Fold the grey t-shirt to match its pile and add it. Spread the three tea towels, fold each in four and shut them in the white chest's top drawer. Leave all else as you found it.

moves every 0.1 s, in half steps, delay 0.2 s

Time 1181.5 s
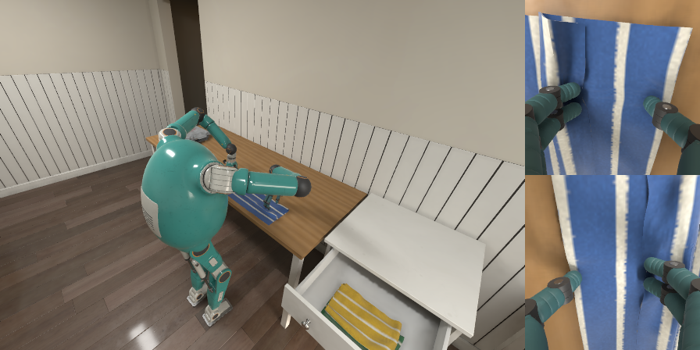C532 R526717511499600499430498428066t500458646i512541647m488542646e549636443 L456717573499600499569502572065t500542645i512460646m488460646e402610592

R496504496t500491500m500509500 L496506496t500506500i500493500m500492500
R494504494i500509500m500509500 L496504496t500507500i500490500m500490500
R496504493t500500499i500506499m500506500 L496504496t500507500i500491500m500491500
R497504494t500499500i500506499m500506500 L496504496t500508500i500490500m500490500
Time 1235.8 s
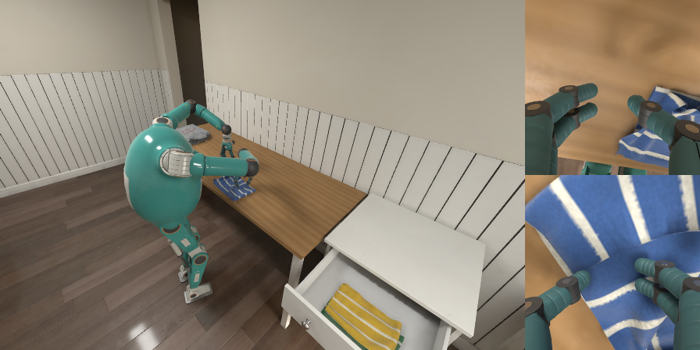C532 R476716559498600500405498469043t500470645i512530646m488530646e493642488 L444698610500600500582500443031t500524646i512477647m488477647e380609635

Rt500511497i500490498m500491498
R500502500t500506499i500494499m500494499
R500502500t500501501i500498501m500498501
R500502500t500498502
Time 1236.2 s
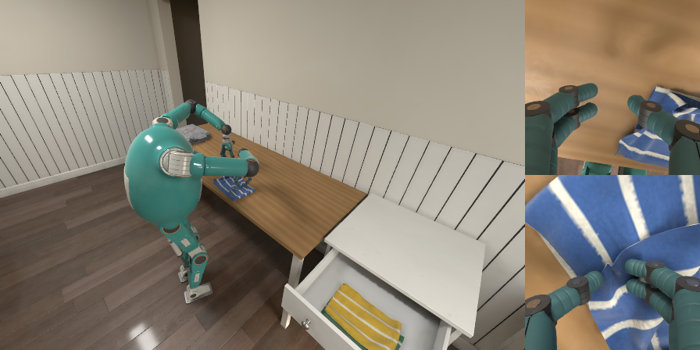C532 R476717559497600500405497469020t500483642i512519644m488521644e493642488 L444698610500600500583500443031t500524646i512477647m488477647e380609635

R500504500t500497502
hold
Rt500498501i500501501m500501501
hold
Rt500497501i500502501m500502501
Rt500496501i500503501m500503501
Rt500494501i500505501m500504501
R500502500
Rt500494501i500506501m500505501
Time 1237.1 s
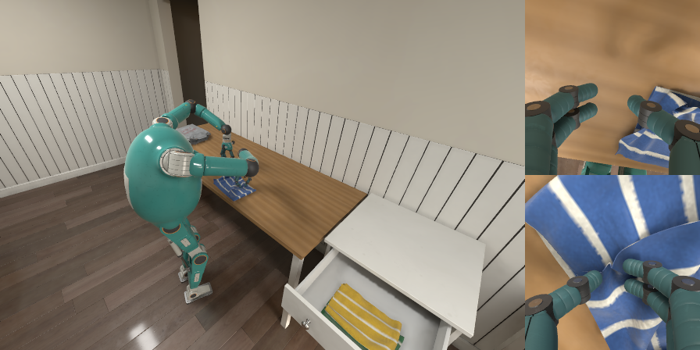C532 R476717560497600500405497469022t500480644i512519645m488520646e492642488 L444698610500600500582500443031t500524646i512477647m488477647e380609635

Rt500495501i500506501
Rt500500501i500500501m500500501
Rt500506499i500495499m500496499
Rt500511497i500491498m500492498
Rt500512497i500491498m500491498
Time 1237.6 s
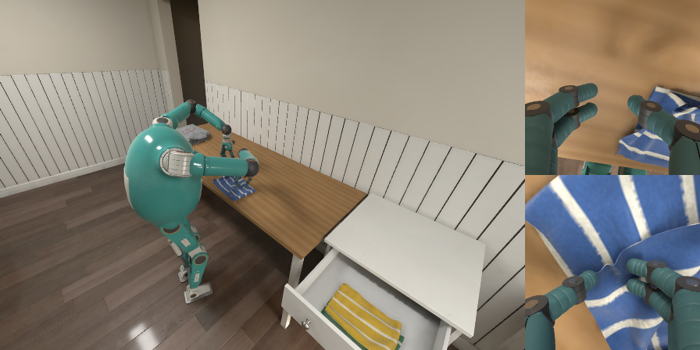C532 R476716560497600500405498469029t500476645i512522646m488522646e492642488 L444698610500600500582500443031t500524646i512477647m488477647e380609635

Rt500509497i500493498m500492498
Rt500506499i500494499m500494499
R500504500t500501500i500497500m500497500
Rt500498502i500500501m500500501
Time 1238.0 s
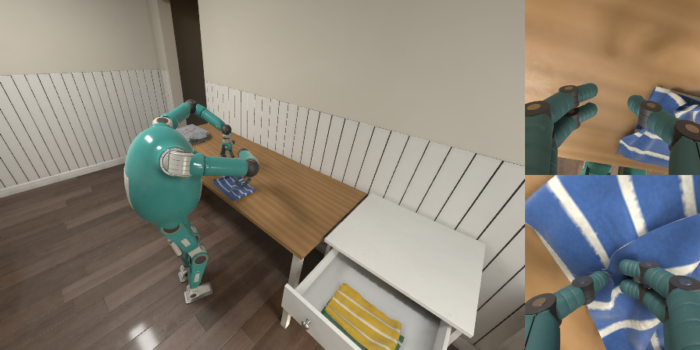C532 R476717560497600500405497469008t500488642i512513644m488513644e492642488 L444698610500600500583500443031t500524646i512477647m488477647e380609635

Rt500497502
Rt500496502i500502502m500502502
R501504499
Rt500496502i500503502m500504502
Rt500498501m500502501
R500504500t500502500i500499500m500499500
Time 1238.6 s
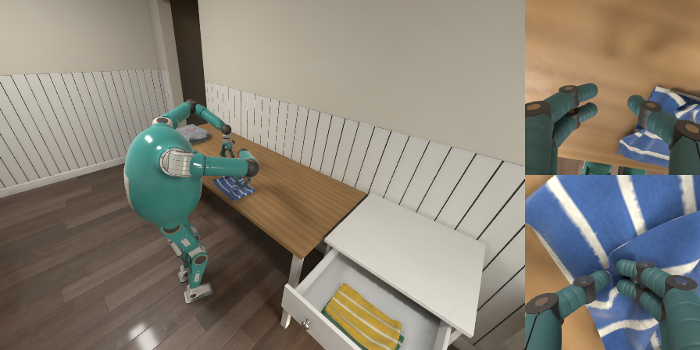C532 R476717560497600500405497469008t500487643i512512645m488512645e492642488 L444698610500600500582500443031t500524646i512477647m488477647e380609635

Rt500506498i500497499m500496499
Rt500505499
R501502499t500507498i500495499m500495499
Rt500506498i500494499m500495499
Rt500506498m500495499
R500504500i500494499m500495499
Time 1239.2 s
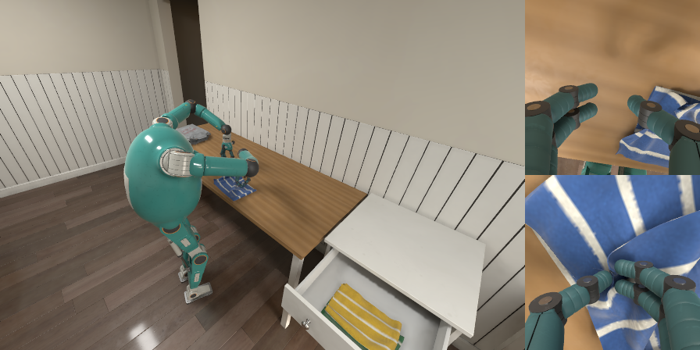C532 R476717559497600500405497469000t500492642i512509644m488509644e492642488 L444698610500600500582500443031t500524646i512477647m488477647e380609635

Rt500506498i500494498
Rm500495499
R503504500t500507497i500494498m500495498
Ri500493498m500494498
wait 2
R500496500
R500492500499502499500
R499486499499504499500t500507497
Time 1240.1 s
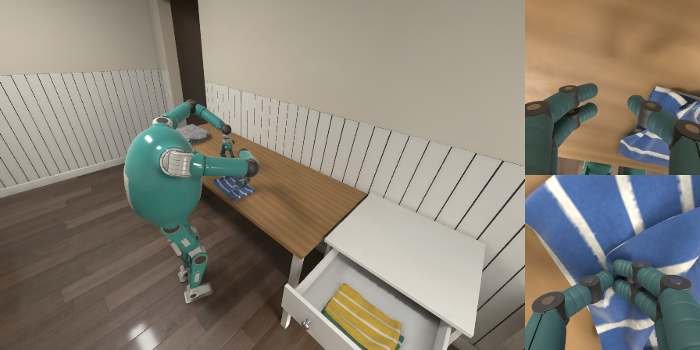C532 R476717560497600500405497469000t500493643i512508645m488507645e492642488 L444698610500600500583500443031t500524646i512477647m488477647e380609635

R496478499501504499500t500507497
R494474500501504499500i500494498
R494476500500502497500m500494498
R497482500500502497500
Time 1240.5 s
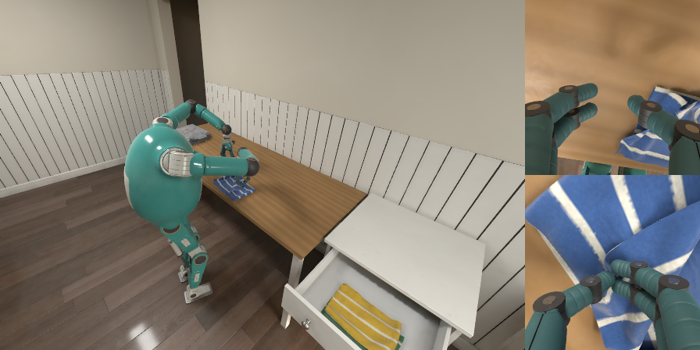C532 R475713559499600500404499471000t500494643i512507645m488506645e493639487 L444698610500600500582500443031t500524646i512477647m488477647e380608635

R497486500
Rt500507497
hold
hold
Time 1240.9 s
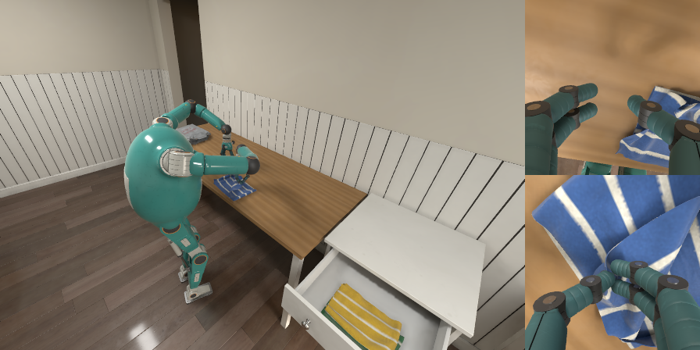C532 R474709559500600500404500473000t500494643i512506645m488506645e493638487 L444698610500600500583500443031t500524646i512477647m488477647e380609635

hold
hold
R500502500
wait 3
R496494502500502500500
R490486502499506499500
R485480502500508497500
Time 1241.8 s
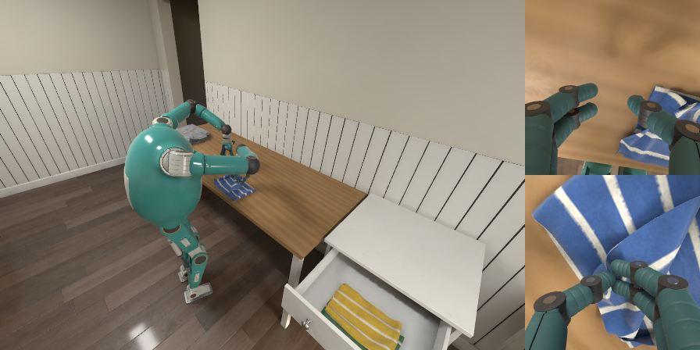C532 R474709559500600500404500473000t500494643i512506645m488506645e493638487 L444698610500600500582500443031t500524646i512477647m488477647e380609635

R480478504500510497500
R477478504500512497500
R473480502498512496500
R470484502500512494500
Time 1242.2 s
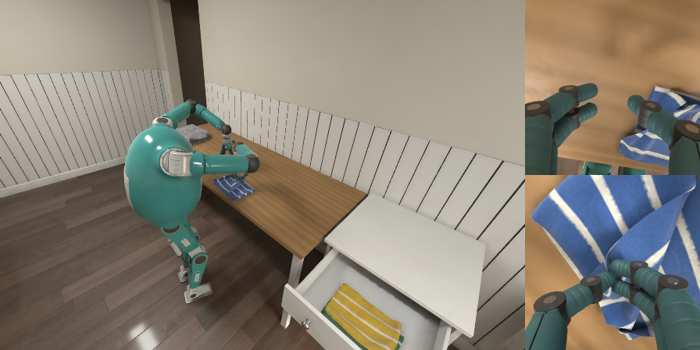C532 R472706560501600500402501478000t500494643i512506645m488506645e493636489 L444698610500600500582500443031t500524646i512477647m488477647e380609635

R469488504500512494500
R468492503500514494500
R465494503498514493500
R465494503498514493500
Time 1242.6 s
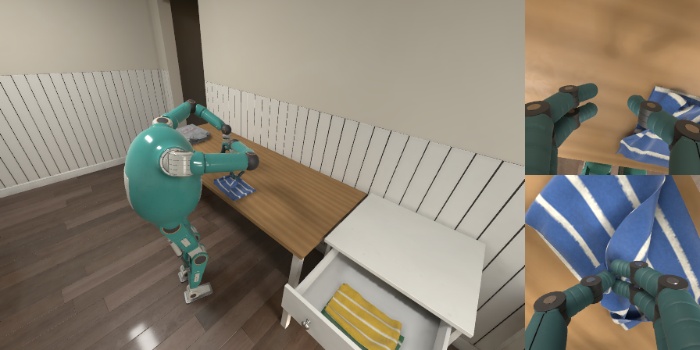C532 R465702560506600499401505489000t500494643i512506645m488506645e491634493 L444698610500600500583500443031t500524646i512477647m488477647e380609635

R466496504498514493500
R466502504500514492500
R466508504501514490500t500507497
R466512504500516489500
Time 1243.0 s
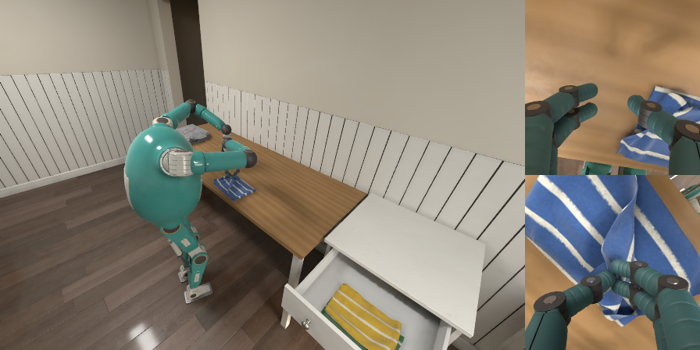C532 R457701561511599497401511499000t500494643i512506645m488506645e488634499 L444698610500600500582500443031t500524646i512477647m488477647e380609635

R466516504500516489500i500493497
R469518504501516487500t500507497m500494497
R472520504499516486500
R472520504498514485500
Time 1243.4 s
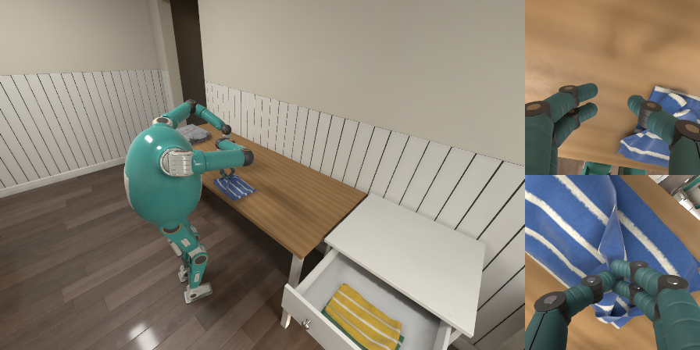C532 R450704562519598495402519511000t500494643i512506645m488506645e483636505 L444698610500600500582500443031t500524646i512477647m488477647e380609635

R472522504498512485500
R476522505498512485500
R480520504499510486500
R485516502500508489500
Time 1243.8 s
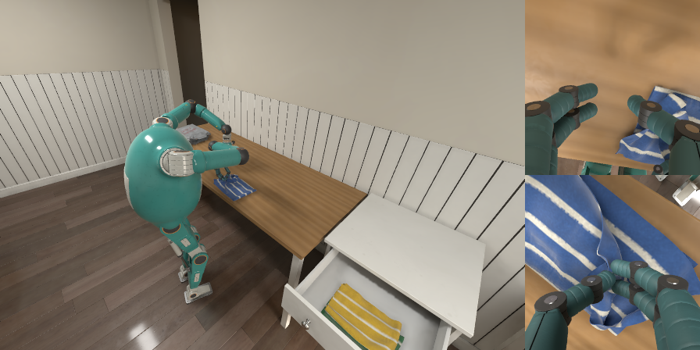C532 R444708562529595492407530521000t500495643i512506645m488506645e475639513 L444698610500600500582500443031t500524646i512477647m488477647e380609635

R490512502500506492500
R494508500
hold
Rt500507497
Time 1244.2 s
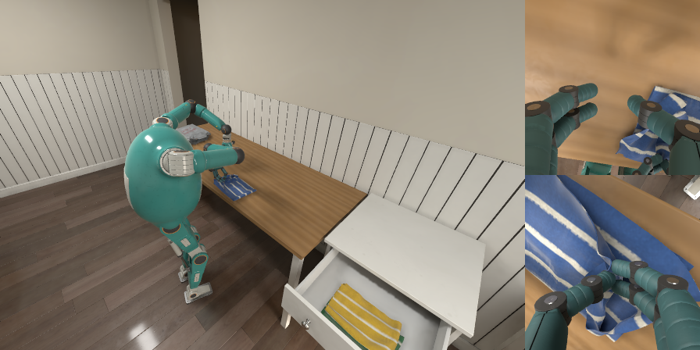C532 R442711563536593490411537526000t500495643i512506645m488506645e472640516 L444698610500600500582500443031t500524646i512477647m488477647e380609635

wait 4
R500498500
hold
hold
hold
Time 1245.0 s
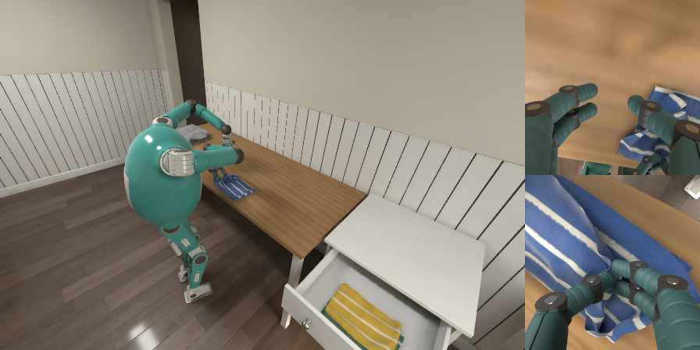C532 R441711563536593490411538526000t500495643i512506645m488506645e471640516 L444698610500600500582500443031t500524646i512477647m488477647e380609635

L508496488503502500500t500502500i500498500m500498500
L519494474506504503500t500504500i500496500m500496500
L527496462506508505500
L530500456506510508500t500503500i500497500m500497500
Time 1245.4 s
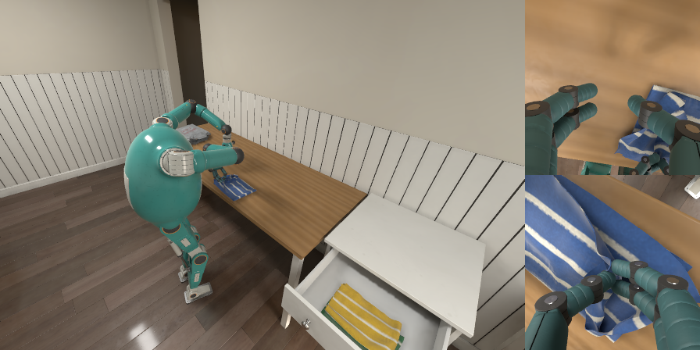C532 R441711563536593489411538526000t500495643i512506645m488506645e471640516 L445697608499600502582502442034t500526646i512475647m488475647e383608634

L532502454506510508500t500503500i500496500m500497500
L534502452506512508500t500503500m500497500
L532504454507512507500t500504500i500496500m500496500
L530504456509512508500
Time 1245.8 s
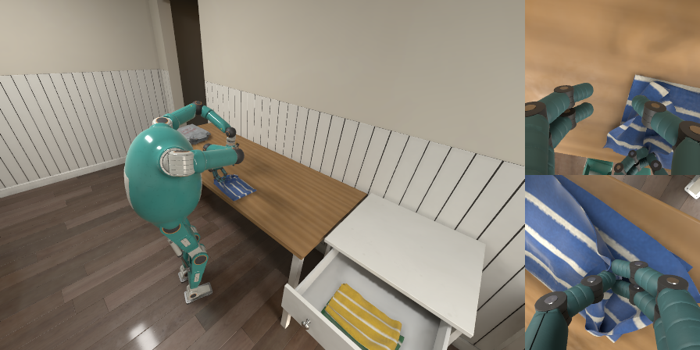C532 R441711563536593489411538526000t500495643i512506645m488506645e471640516 L451697599494600506577508437041t500530646i512471647m488472647e393609630

L528504461507512510500t500505500i500495500m500495500
L526504464506512508500t500503500i500497500
L523506467507512507500t500505500i500495500m500495500
L522512471507510507500e545504463
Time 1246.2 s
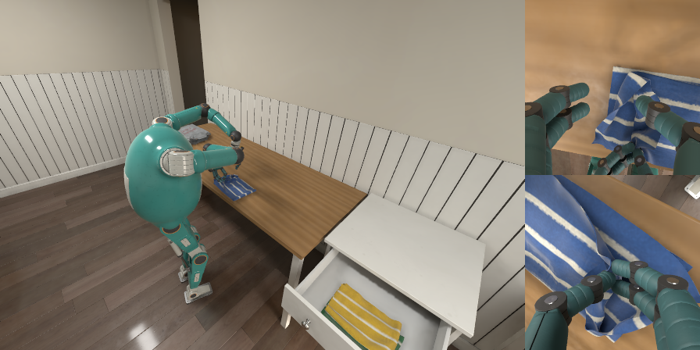C532 R441711563536593489411538526000t500495643i512506645m488506645e471640516 L458698590488598513569518430051t500535646i512467647m488467647e408611621

L520526475507506507500t500503500i500496500m500497500
L518540478506502505500t500502500m500497500
L511546485504500504500
L504540496504500504500
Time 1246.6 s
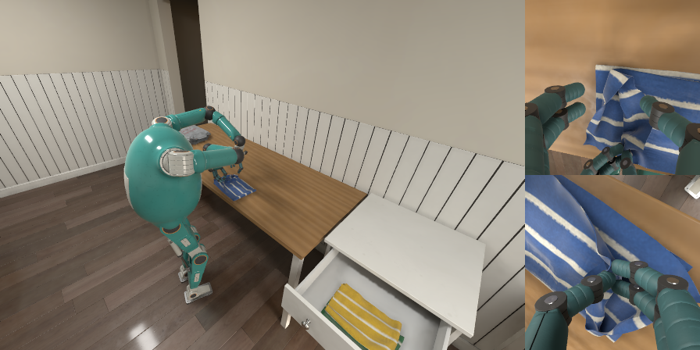C532 R441711563536593490411538526000t500495643i512506645m488506645e471640516 L462702585484597519565524428058t500538646i512463647m488463647e416613615

L501532501t500501500
L500524500503500503500
L500514500
hold
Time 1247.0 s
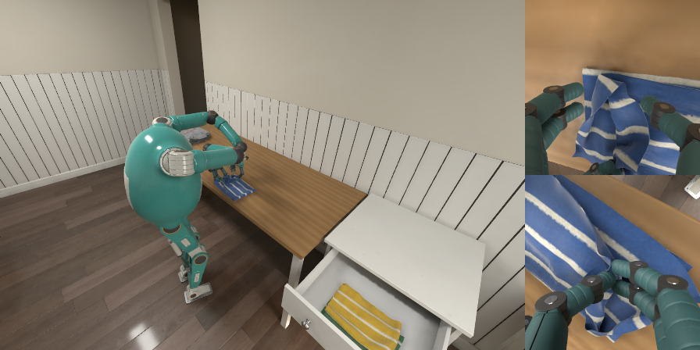C532 R441711563536593490411538526000t500495643i512506645m488506645e471640516 L463711584481596522564529429060t500539646i512462647m488462647e421619611

hold
hold
Rt500506497i500494498m500495498 L499500504
R499502501500502503500t500500499i500499500m500500499 L496500507
R496502502500504503500t500493502i500506501m500506501 L492502512
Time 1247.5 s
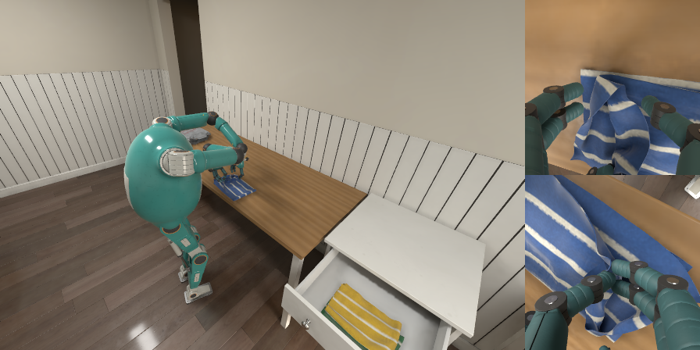C532 R441711563536593490411538526000t500495643i512506645m488506645e471640516 L463711584481596522564529429060t500539646i512462647m488462647e421620610

R494502503500504503500t500491502i500507501m500508501 L492504514
R492502503503504506500t500488502i500511501m500511502 L491502516
R490502505505506510500t500493501i500506500m500506501 L489502515t500499500m500501500
R490502505506506514500t500494501i500506501m500506501 L488502513
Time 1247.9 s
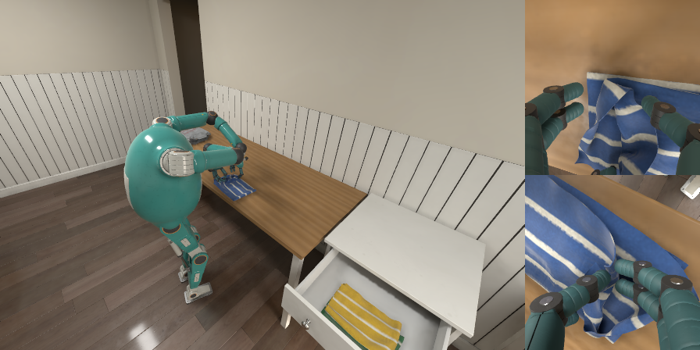C532 R440712563534593489411536528007t500488645i512511646m488511646e471641516 L462712586481596522564529429060t500539646i512462647m488462647e420620612

R489502503508504518500t500496500i500504500m500504500 L488500513i500501500
R487502502508504521500i500504500m500504500e518506481 L488500513
R486502503508506521500t500497500i500504500m500504500 L486500512t500499500
R486502506508506521500t500497500 L486500512m500501500
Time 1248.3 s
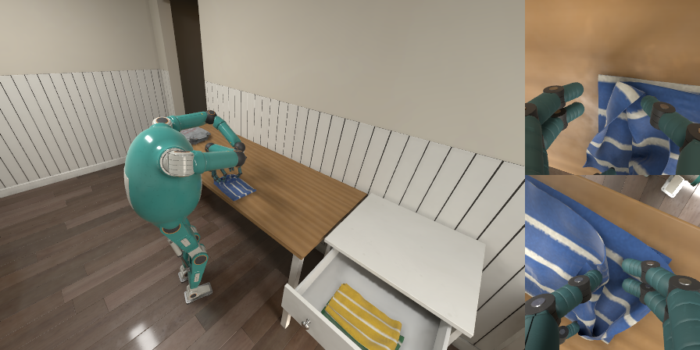C532 R437712564522597492409524533021t500480645i512518647m488518647e473643513 L459712589481596522564529429059t500539646i512462647m488462647e417619614

R485504505506504520500m500503500 L488502513
R485504505506504517500i500502500 L488502513t500496499i500504499m500503499
R483504506506504514500i500501500m500501500 L488500513t500497500i500503500m500503500
R483504506505502513500 L489500512499500499500t500496500i500503500m500503500
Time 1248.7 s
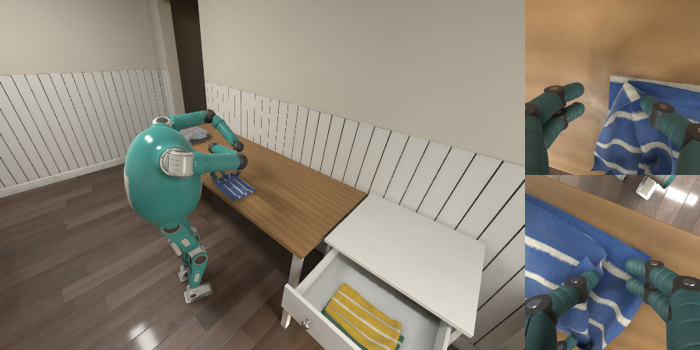C532 R433713566506600498408506538028t500477645i512522647m488522647e477646508 L456712592481596522564529429057t500537645i512464647m488463647e414618617

R483502506505502513500 L489502512t500498500m500503500
R485502508505502510500 L489502512t500496500i500503500m500503500
R483502509505502510500t500499500 L489502512499500499500t500498500i500502500
R482504508505502510500 L488502510t500496500i500503500m500503500
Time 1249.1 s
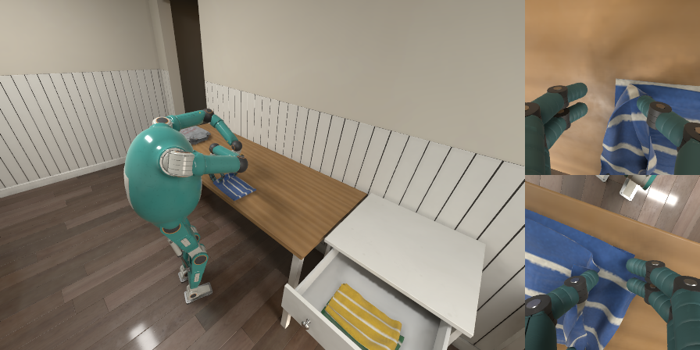C532 R430713567498600501408498540029t500477645i512522647m488523647e477648507 L454712594482596521564528429051t500534645i512466647m488466647e412618619

R482502508505504510500 L488502513t500499500i500502500m500502500
R482500511505504510500 L488502513499500499500t500497500i500503500m500503500
R485500510503506508500 L488500513497500497500t500499500i500501500m500501500
R483500509503506506500 L486500515497500497500t500496499i500503499m500503499
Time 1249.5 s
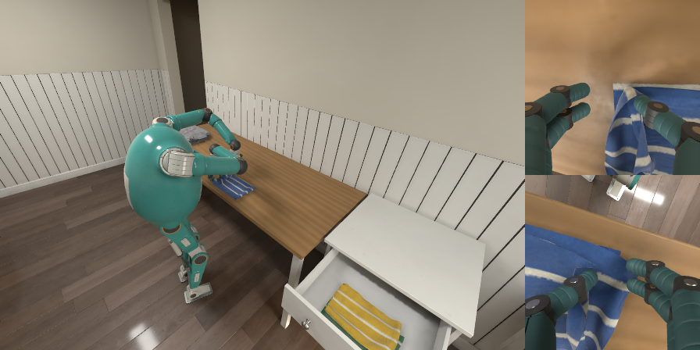C532 R426713569491599504410490541029t500476645i512522647m488523647e477650506 L451713597482596520565527428045t500532645i512469647m488469647e409618621

R483500509503506506500 L486502515497500497500t500499500i500501500m500501500
R483500509503504506500 L488502513497500497500t500496500i500503500m500503500
R488500508502504504500 L490502510t500501500i500499500m500499500
R490500507503504503500 L493502507499500499500t500501500i500501500m500501500
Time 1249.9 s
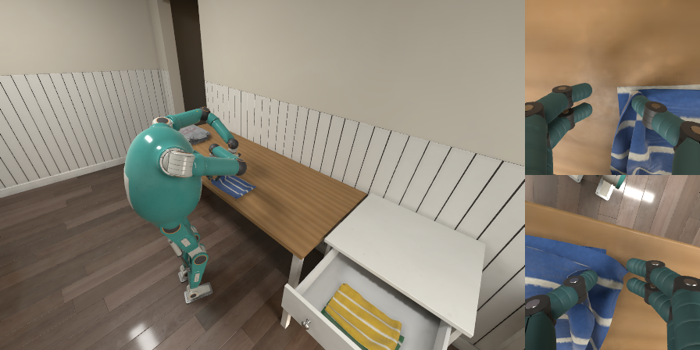C532 R422713571486599507412484545030t500476645i512522647m488523647e475653506 L448713600485597517565523428040t500528645i512471646m488471646e403617625

R495500506503502503500 L495502506
L496500504
L499500501
R500500500
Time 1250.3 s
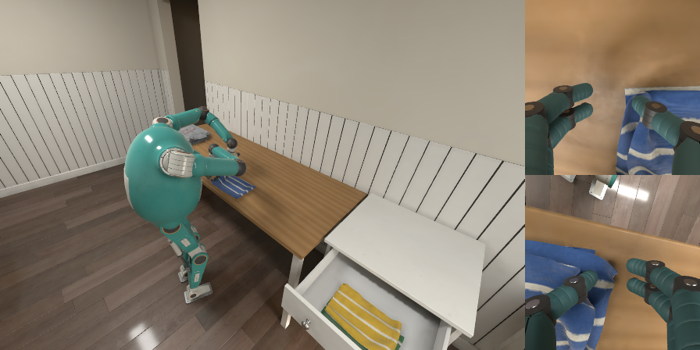C532 R420713572484598509413482546030t500476645i512522647m488523647e475653507 L447713601486598517565522428040t500529645i512472646m488472646e401617626

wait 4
R497498503500502500500 L501496499499500499500
R492496506499504499500 L500490497496500499500
R488494510499504499500 L499486499494500497500
R484492515499506499500 L497484500494500495500
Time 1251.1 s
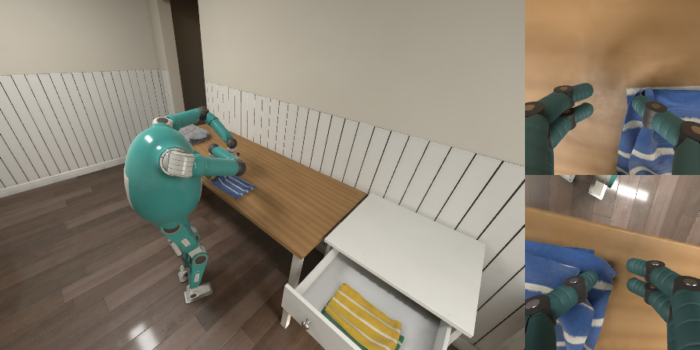C532 R420713573484598509413482547030t500476645i512522647m488523647e475653507 L447713601486598516565522428040t500529645i512472646m488472646e401617627

R482490516498508496500 L494482503493500493500t500499500
R484488515496510493500 L493482504493500493500
R486486515494510492500 L490484507493500493500
R488484513496510493500 L488486510493500493500e469484512
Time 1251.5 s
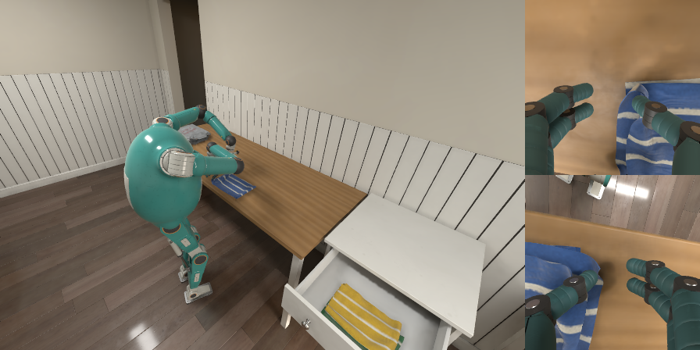C532 R417711576487599508416485552030t500476645i512522647m488523647e470652512 L446709601490599511566515427040t500529645i512472646m488472646e395614629

R489482512496508493500 L488484513494500495500
R492480512496508493500 L489482512494500495500
R493478510497508494500 L489482512494500495500
R495478509497506494500 L488484510494500497500
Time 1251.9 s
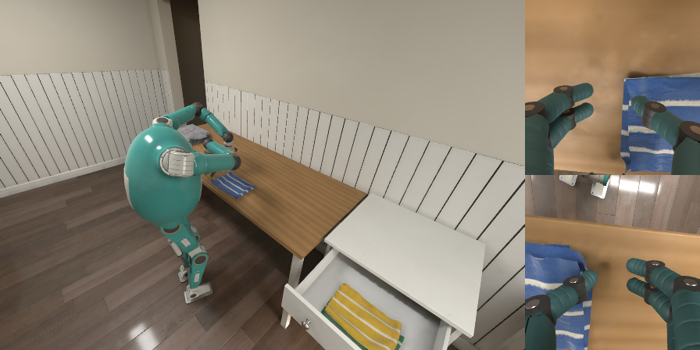C532 R414708578492600505419491557030t500476645i512522647m488523647e467649516 L444706603494600507567509426039t500528645i512472646m488472646e390612631

R495482506497504497500 L490488510496500499500
R497488503499504499500 L495492506497500497500
L497496503
hold
